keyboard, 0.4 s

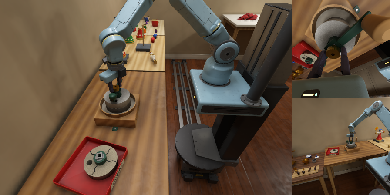R -132 393 569, -1 100 0, 61 1 80, 39. Base. Camera 557, -1 64 77, 100 2 0

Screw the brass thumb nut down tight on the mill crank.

> d1 s3 e12 x39
